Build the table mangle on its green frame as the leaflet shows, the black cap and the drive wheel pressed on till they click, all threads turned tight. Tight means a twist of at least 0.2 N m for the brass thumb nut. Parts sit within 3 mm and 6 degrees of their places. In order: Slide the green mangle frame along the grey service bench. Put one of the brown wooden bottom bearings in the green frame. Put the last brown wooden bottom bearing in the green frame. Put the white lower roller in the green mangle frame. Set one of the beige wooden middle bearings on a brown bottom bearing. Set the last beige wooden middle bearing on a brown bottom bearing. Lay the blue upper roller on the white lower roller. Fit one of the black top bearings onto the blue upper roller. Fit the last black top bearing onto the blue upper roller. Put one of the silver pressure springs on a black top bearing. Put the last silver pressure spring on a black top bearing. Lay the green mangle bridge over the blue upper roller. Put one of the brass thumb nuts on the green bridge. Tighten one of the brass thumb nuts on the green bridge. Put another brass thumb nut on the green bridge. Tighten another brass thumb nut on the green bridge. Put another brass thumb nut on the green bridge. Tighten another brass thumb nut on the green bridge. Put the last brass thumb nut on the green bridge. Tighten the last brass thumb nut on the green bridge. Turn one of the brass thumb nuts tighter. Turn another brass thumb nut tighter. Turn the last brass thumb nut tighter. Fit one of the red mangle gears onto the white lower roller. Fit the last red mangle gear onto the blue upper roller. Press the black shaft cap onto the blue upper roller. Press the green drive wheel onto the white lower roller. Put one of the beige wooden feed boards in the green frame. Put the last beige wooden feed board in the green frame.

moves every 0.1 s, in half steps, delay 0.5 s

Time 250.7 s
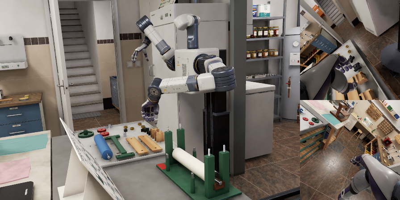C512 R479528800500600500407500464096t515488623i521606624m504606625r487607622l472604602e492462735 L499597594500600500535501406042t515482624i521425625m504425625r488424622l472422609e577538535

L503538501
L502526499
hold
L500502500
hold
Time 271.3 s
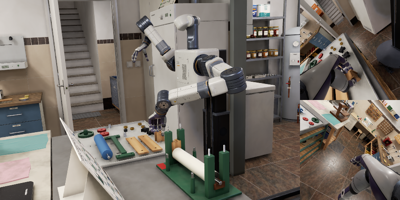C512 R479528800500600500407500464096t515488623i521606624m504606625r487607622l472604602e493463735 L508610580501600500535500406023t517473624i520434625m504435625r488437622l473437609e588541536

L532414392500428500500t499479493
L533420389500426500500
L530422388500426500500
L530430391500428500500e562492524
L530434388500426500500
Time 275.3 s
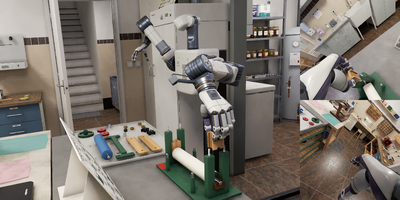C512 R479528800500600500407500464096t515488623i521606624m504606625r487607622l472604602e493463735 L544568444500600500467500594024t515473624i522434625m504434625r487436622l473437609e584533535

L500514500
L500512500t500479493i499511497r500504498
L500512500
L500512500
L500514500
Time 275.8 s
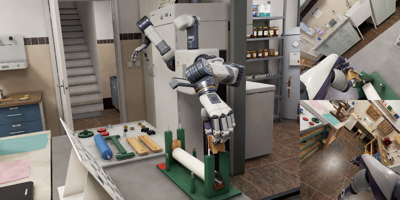C512 R480528800500600500407500464096t515488623i521606624m504606625r487607622l472604602e493463735 L545571444500600500467500594024t515473624i522434625m504434625r488436622l473437609e585534535

L500514500
L498510501
L498506501
hold
hold
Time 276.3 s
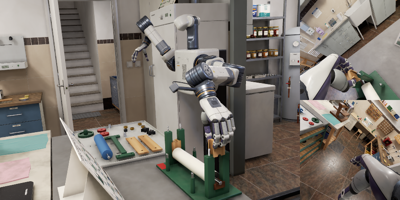C512 R480528800500600500407500464096t515488623i521606624m504606625r487607622l472604602e493463735 L545574444500600500467500594023t515473624i521434625m504434625r487435621l473437609e586535535

hold
L498526501
L498554501
L500574500
L497576499
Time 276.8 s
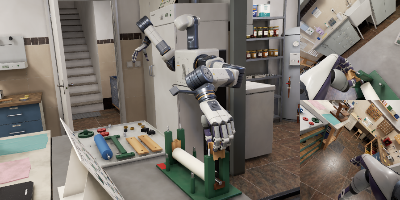C512 R480528800500600500407500464096t515488623i521606624m504606625r487607622l472604602e493463735 L545577444500600500467500594023t515473624i521434625m504434625r487435621l473437609e586536535

L497572499r501503499
L497562499
L498540501
hold
hold
hold
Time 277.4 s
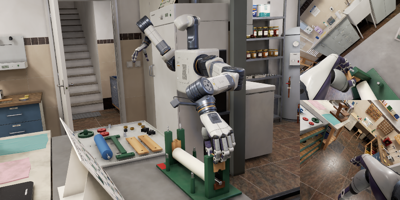C512 R480528800500600500407500464096t515488623i521606624m504606625r487607622l472604602e493463735 L545588444500600500467500594023t515473624i521434625m504434625r487435621l473437609e586539535

Lt501485496i499509498m500504499r500502499
Lt500495499i500503499m500501500r500501500
Lt500501500i500499500m500499500r500499500l500499500
Lt500503500i500497500m500497500r500497500l500496500
Lt500505500i500495500m500495500r500495500l500494500
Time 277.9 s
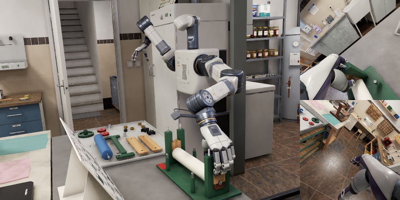C512 R480528800500600500407500464096t515488623i521606624m504606625r487607622l472604602e493463735 L545597444500600500467500594023t515472624i521434625m504434625r488435621l473437609e586542535

Lt500508500i500493500m500492500r500492500l500489500
Lt500506500m500495500l500490500
Lt500503500i500498500
L502492499
L502458499
L499418498e506470499
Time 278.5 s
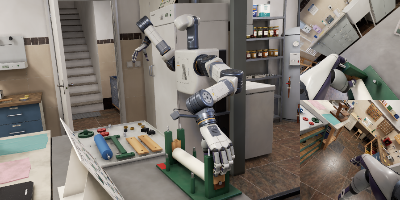C512 R480528800500600500407500464096t515488623i521606624m504606625r487607622l472604602e493463735 L544597445500600500467500594030t515475624i521430626m504431625r488432621l473433609e585542535

L500386500e506462499
L497378506499502498500t500506500i500495500m500494500r500494500l499494500e504464500
L473394529499512498500t500508500i500492500m500491500r500491500l500492500e513472499
L442420556500524500500l500493500
L411454586500534500500
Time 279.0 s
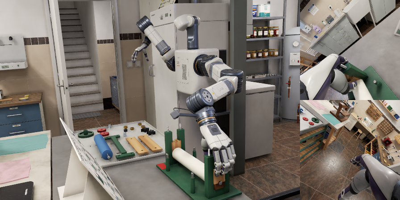C512 R479528800500600500407500464096t515488623i521606624m504606625r487607622l472604602e493463735 L545595444500600500467500594040t515481624i521426626m504426625r488425621l473423609e586541535

L394478605500542500500m500499500l500499500
L385494617500546500500
L384502620503546501500
L381506619503546501500
L381512619503546501500
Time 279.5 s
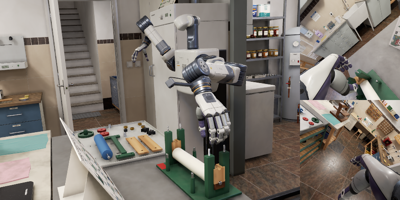C512 R479528800500600500407500464096t515488623i521606624m504606625r487607622l472604602e493462735 L540569449501600499474501597054t515487624i521419626m504418625r487418621l473416609e589533535

L380516620502548499500e461506497
L381518619502546499500
L383520618503546501500
L386524614501546502500
L386528614501546502500
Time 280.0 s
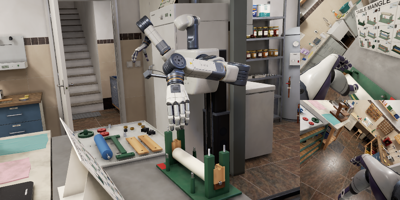C512 R479528800500600500407500464096t515488623i521606624m504606625r487607622l472604602e493462735 L514566476500600499509501600056t515489624i521418626m504417625r487417621l473415609e591534535

L387532613500544500500e426518508
L386536614502544499500e422518513
L387538613500544500500e419514516
L387542613501546502500e412522523
L391546611501544502500e415526528
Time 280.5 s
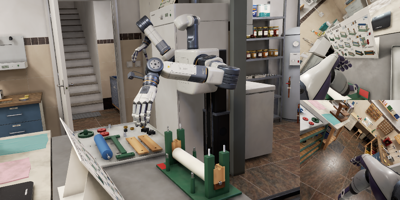C512 R479528800500600500407500464096t515488623i521606624m504606625r487607622l472604602e492462735 L486571504500600499546500589056t515489624i521418626m504417625r487417621l473415609e579537535

L393550610501544502500e410528536
L393554607500542500500e409526543
L407558595500536500500
L424564576500530500500
L455568546501518502500
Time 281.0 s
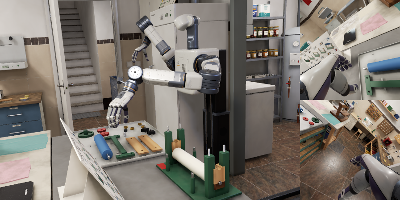C512 R479528800500600500407500464096t515488623i521606624m504606625r487607622l472604602e492462735 L459579532500600499576500565056t515489624i521418626m504417625r487417621l473415609e560541539

L480564518
L498542501
hold
hold
hold
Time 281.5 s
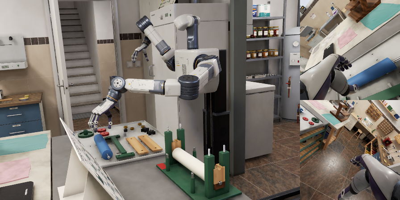C512 R479528800500600500407500464096t515488623i521606624m504606625r487607622l472604602e493462735 L435593556501600500592499538056t515489624i521418626m504417625r487417621l473415609e539548549

L500500500
L502512499
L507532500
L510546501
L508550502
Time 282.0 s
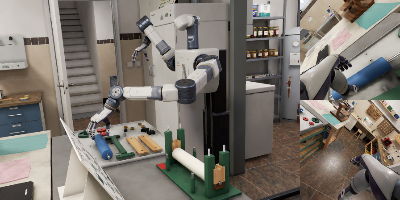C512 R480528800500600500407500464096t515488623i521606624m504606625r487607622l472604602e493462735 L433601558500600500594500535056t515489624i521418626m504417625r487417621l473415609e538552551

L503544501
L501542502
L500532500
Le498500501
L500506500
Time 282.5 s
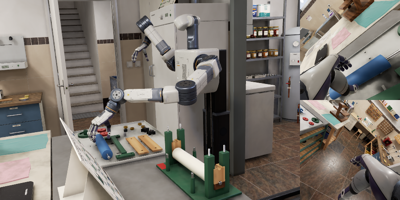C512 R479528800500600500407500464096t515488623i521606624m504606625r487607622l472604602e493462735 L434606558500600500594500535056t515489624i521418626m504417625r487417621l473415609e539555551

hold
hold
Lt500494500i500505500m500505500r500505500l500505500
hold
Li500505500m500505500r500505500l500505500
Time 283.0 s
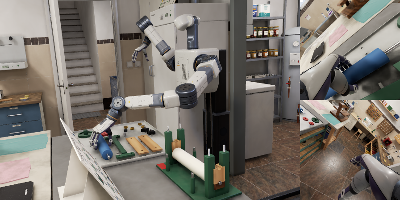C512 R479528800500600500407500464096t515488623i521606624m504606625r487607622l472604602e493462735 L434615559500600500594500535056t515489624i521418626m504417625r487417621l473415609e539558552

Lt500496500i500506500m500505500r500505500l500505500
Lt500501500i500506500m500505500r500505500l500505500
Lt501500500i500501500m501500500r500503500l500505500
Lt501483497i500508498m500503499
Lt503466491i499516496m500507498r500503500
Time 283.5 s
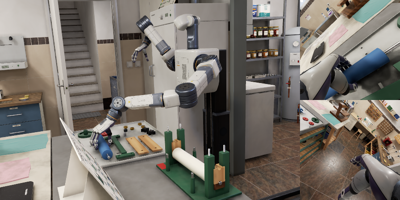C512 R479528800500600500407500464096t515488623i521606624m504606625r487607622l472604602e493462735 L434615558500600500594500535048t515484624i521422626m504421625r488421621l473419609e539557552

Lt504456485i499522494m500511497r500505499
Lt504459485i499523494r500506499l500502500
L500498500500500500500t504458484i499525493m501514496r501507499
hold
Ll500503500
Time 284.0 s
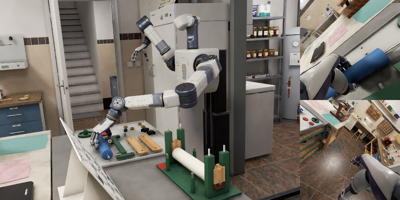C512 R479528800500600500407500464096t515488623i521606624m504606625r487607622l472604602e492462735 L434615558500600500594500535044t515483624i521424625m504423625r487423622l473426609e539557552

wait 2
L502458499
L506418494
L531388473
L565386449
L597398424500498500500t502458484r500506499l500502500
L610408411e610454446
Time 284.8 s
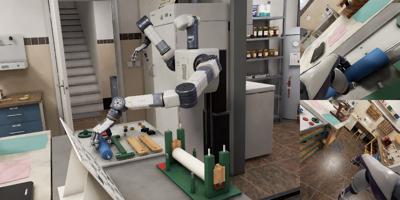C512 R479528800500600500407500464096t515488623i521606624m504606625r487607622l472604602e493462735 L434615559500600500594500534042t515481624i520424625m504424625r488423622l473426609e539557552

L619422406500498500500e616454454
L618426404500498500500e620454464
L619432406
L621436405500498500500t500459484i501525493r500506499
L624440403
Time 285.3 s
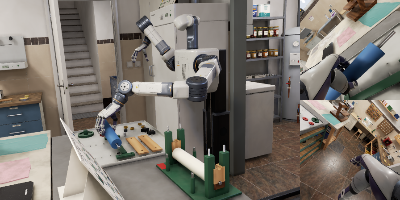C512 R479528800500600500407500464096t515488623i521606624m504606625r487607622l472604602e493462735 L447592548500600500594500535041t517480624i520425625m505425625r488425622l473429609e550549544

L624446403500498500500
L625452400
L623456401500496500500
L627462399
L628466401
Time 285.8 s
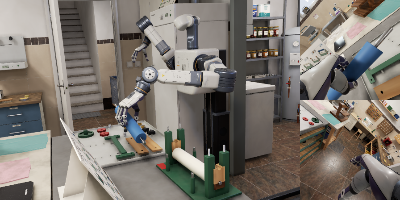C512 R479528800500600500407500464096t515488623i521606624m504606625r487607622l472604602e493463735 L475577525500600500593500537041t516480624i521425625m505425625r487426622l473430609e578540535

L627474399499498498500
L625480400
L615492411499496498500
L596506426
L559528454
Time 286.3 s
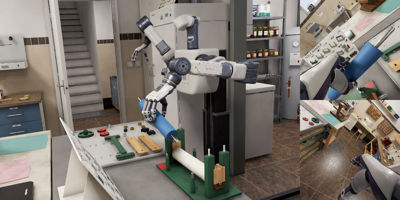C512 R479528800500600500407500464096t515488623i521606624m504606625r487607622l472604602e493463735 L505568501500600500592500539040t516480624i521425625m505425625r487425622l473430609e602533537

L527544480
L505534497
hold
hold
L500494504
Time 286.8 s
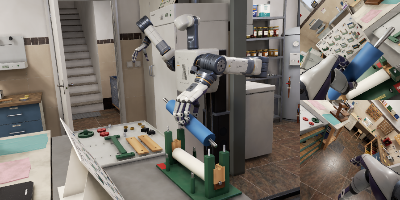C512 R480528800500600500407500464096t515488623i521606624m504606625r487607622l472604602e493463735 L532567479500600500591500541040t515480624i521425625m505425625r487425622l473430609e615528541

hold
L500496504494502497500
L499496505484504493500
L499498510473506490500
L500498512467506487500e520498507
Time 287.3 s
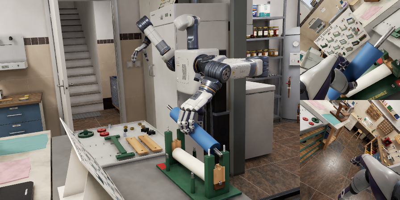C512 R479528800500600500407500464096t515488623i521606624m504606625r487607622l472604602e493463735 L533573478500600500591500541040t515480624i521425625m505425625r487425622l473430609e616528542

L502498511469506486500
L499496510472506488500
L500496507481504490500
hold
hold
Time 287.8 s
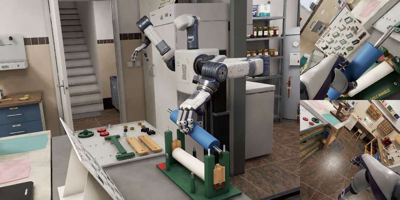C512 R479528800500600500407500464096t515488623i521606624m504606625r487607622l472604602e493463735 L533574478505599488592500538040t515480624i521425625m505425625r487425622l473430609e617527542

hold
hold
L499494503498500501500
L499510503t501459484i499524494m499513497r501507498
L501538502
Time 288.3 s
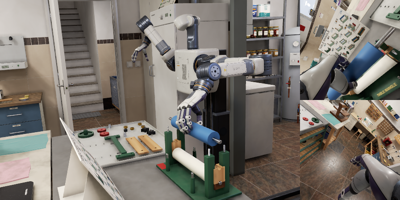C512 R479528800500600500407500464096t515488623i521606624m504606625r487607622l472604602e493462735 L533574479512595472594499535040t516480624i521425625m505425625r487425622l473430609e620527544

L501558502
L500562500
L500544500
L501520502
hold
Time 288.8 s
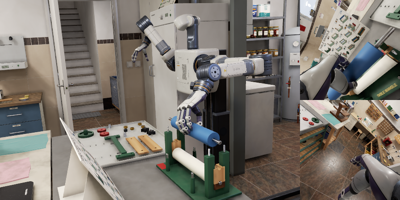C512 R479528800500600500407500464096t515488623i521606624m504606625r487607622l472604602e493462735 L533576479512595471594499535040t516480624i521425625m504425625r488425622l473430609e620527544

L500492504500500500500
hold
hold
hold
hold
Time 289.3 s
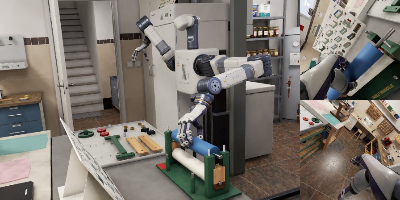C512 R479528800500600500407500464096t515488623i521606624m504606625r487607622l472604602e493462735 L533587478512595471594499535041t516480624i521425626m504425625r488425621l473430609e619527543

L500492504
hold
hold
hold
Lt500459484r501506499
L499498503
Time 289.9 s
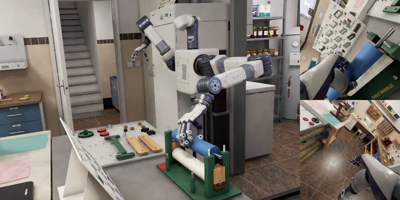C512 R479528800500600500407500464096t515488623i521606624m504606625r487607622l472604602e493462735 L533587478512595472594499535041t516480624i521425626m504425625r488425621l473430609e619527543

L499504503
L499508503
L501508502
L501508502
L502508503
L500506504
L499506503
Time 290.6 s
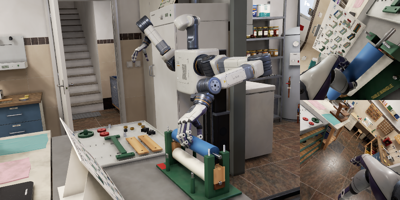C512 R479528800500600500407500464096t515488623i521606624m504606625r487607622l472604602e493462735 L533588479512595472594499535041t515480624i521425626m504425626r488425621l473430609e619527543

L499506503
L501508502
L499506503
L499506503
L499506503
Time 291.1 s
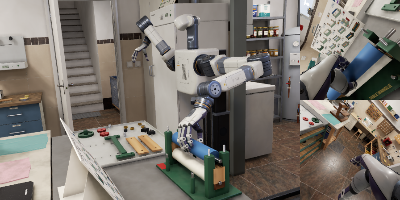C512 R479528800500600500407500464096t515488623i521606624m504606625r487607622l472604602e493462735 L534591479512595472594499535041t515480624i521425626m504424626r488425621l473430609e619527543

L501508502
L501506502
hold
hold
hold
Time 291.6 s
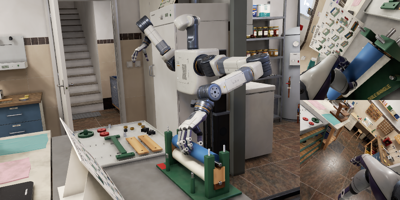C512 R479528800500600500407500464096t515488623i521606624m504606625r487607622l472604602e493462735 L533594479512595472594499535041t515480624i521425626m504424626r488425621l473430609e618527543

L501500502t499470491i500517496m500509497r500504499
Lt499491498i500505499m500503499r500501500
Lt500501500i500499500m500499500r500499500l500499500
Lt500503500i500497500m500497500r500497500l500496500
Lt500506500i500495500m500495500r500495500l500493500
Lt500512500i500488500m500488500r500488500l500487500
Lt500509500i500491500m500492500r500493500
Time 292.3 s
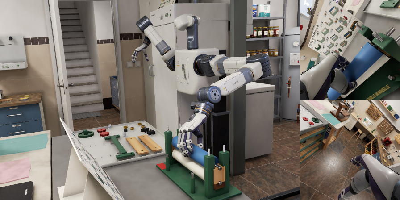C512 R479528800500600500407500464096t515488623i521606624m504606625r487607622l472604602e493462735 L533596479512595471594499535041t515481624i521425626m504424625r488425622l473430609e618528542

Lt500504500i500497500m500498500
L500492500l500496500
L500460500
L498422501t500493501i500506500m500505500r499505500l500504500
L498396508500502500500i500510500m500505500l500504500
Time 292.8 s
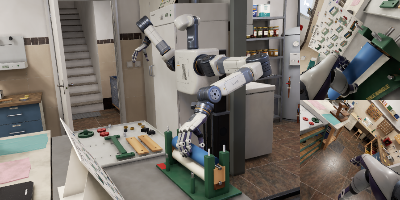C512 R479528800500600500407500464096t515488623i521606624m504606625r487607622l472604602e493462735 L534596479512595471594499535060t515490624i521415626m504415626r488416622l473419610e618528542

L494394522503504501500t500495500i500504500m500505500r500505500l500504500
L483412551503510501500t500496500i500505500m500506500r500505500l500504500
L471436581505516501500r500505500
L465456601505518501500t500500499i500501500m500501500
L465464608508520502500t501491499i500506499m500503499
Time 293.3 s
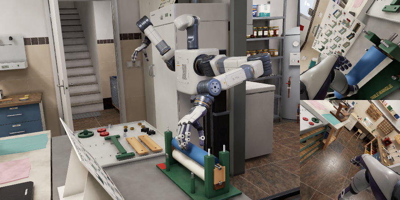C512 R479528800500600500407500464096t515488623i521606624m504606625r487607622l472604602e493462735 L533586479512595471594499535056t515489625i521418626m504418626r488417622l473417610e619527543

L464470610508520502500t500498500i500501500m500501500e506504503
L464476610507522500500m500501500
L462480610507522500500
L462486610507522500500i500499500
L462490610510520501500
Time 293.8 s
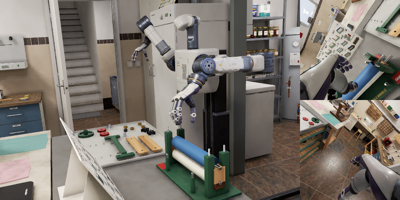C512 R479528800500600500407500464096t515488623i521606624m504606625r487607622l472604602e493462735 L528569495508596473597500525045t515484624i521424626m504424626r487424622l473422609e623525545

L463494611509520499500
L461498612509522499500
L463504611507522500500
L461508612507522500500
L462512610509520499500
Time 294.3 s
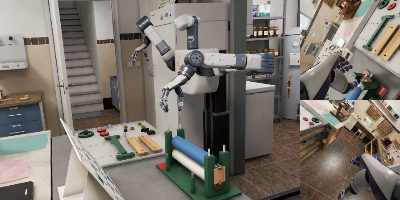C512 R479528800500600500407500464096t515488623i521606624m504606625r487607622l472604602e493463735 L519564522502597477600499508041t515481625i521425626m504425625r487424622l473422609e623525545

L462516610509520499500
L461522608507520500500
L462526610506522499500
L462530607508520498500e421524479
L464534606508520498500e418526485
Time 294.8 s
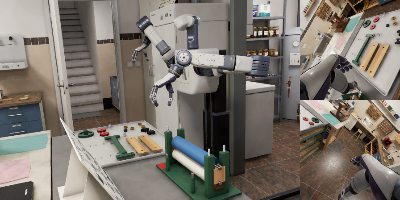C512 R479528800500600500407500464096t515488623i521606624m504606625r487607622l472604602e493463735 L510564549499599483600499490041t515481625i521425626m504425625r487424622l473422609e616528542

L463536604507520500500e412530491
L464542606506520499500e406538494
L463544604506520499500e403542500
L465548603508520498500e403544507
L465554601508520498500e406542513
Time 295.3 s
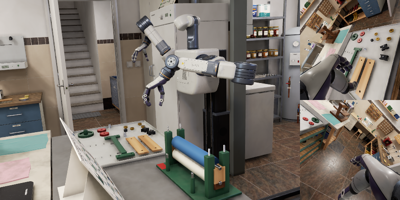C512 R479528800500600500407500464096t515488623i521606624m504606625r487607622l472604602e493463735 L501570576498599489596499474041t515481625i521425626m504425625r487424622l473422609e599534537

L465556596506518499500e406548522
L465558596505518497500e406552529
L467564588505516497500e419554532
L474572575504514500500e438552533
L485572546503508501500e471542521
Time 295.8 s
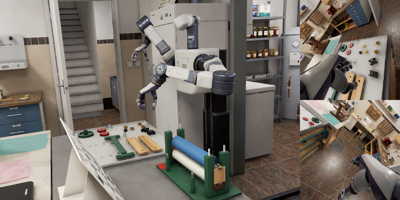C512 R479528800500600500407500464096t515488623i521606624m504606625r487607622l472604602e492462735 L492581601498600495591500458041t515481625i521425626m504425625r487424622l473422609e577543536

L495564519
L501538502
L502516499
hold
hold
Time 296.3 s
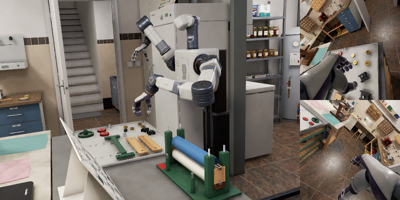C512 R479528800500600500407500464096t515488623i521606624m504606625r487607622l472604602e493462735 L485596622500600499584500446041t515481625i521425626m504425625r487424622l473422609e556554542

hold
hold
L501500497
hold
L499500498
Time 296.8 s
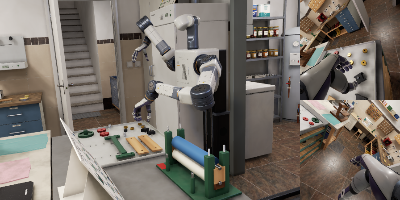C512 R480528800500600500407500464096t515488623i521606624m504606625r487607622l472604602e493462735 L485603623500600500584500445041t515481625i521425626m504425625r487424622l473422609e556559544

hold
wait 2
L507522508500502500500
L512542514500504500500
L513554515
L508548509
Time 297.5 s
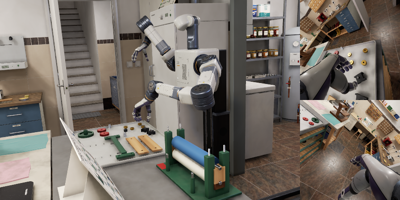C512 R479528800500600500407500464096t515488623i521606624m504606625r487607622l472604602e493462735 L485603623500600500584500446041t515481625i521425626m504425625r487424622l473422609e556559544

L503544505
L501538502
L500524500
hold
L500502500
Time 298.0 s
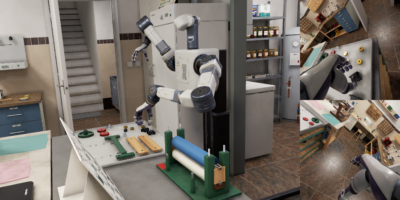C512 R479528800500600500407500464096t515488623i521606624m504606625r487607622l472604602e493463735 L487610625500600500583500444041t515481625i521425626m504425625r487424622l473422609e557562545

hold
hold
Lt500495500i500506500m500505500r500505500l499503500
hold
Lt500494500i500506500m500505500r500505500l500504500
Lt500495500i500506500m500505500r500505500l500504500
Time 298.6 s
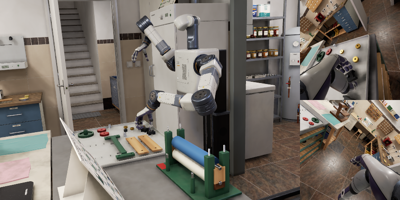C512 R479528800500600500407500464096t515488623i521606624m504606625r487607622l472604602e493462735 L487617625500600500583500444041t515481625i521425626m504425625r487424622l473422609e558566546

Lt500495500i500506500m500505500r500505500l500504500
Lt500495500i500506500m500505500r500505500l500504500
Lt500500499i500501500m500506500r500505500l500505500
Lt500490497i500505498m500502499r500507500l500510500
Lt501481495i500509497m500503498
Lt502473492i499513496m500504498r500503499
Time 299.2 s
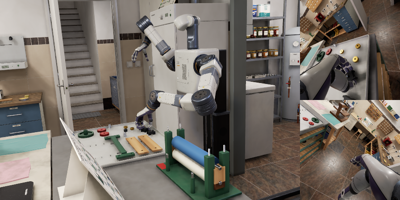C512 R479528800500600500407500464096t515488623i521606624m504606625r487607622l472604602e493462735 L487617625500600500583500444029t515475625i521432626m504431626r487430622l473426609e558566546

Lt501475492m500504498r501504499
Li499514496m500505498
hold
Lr500505498
hold
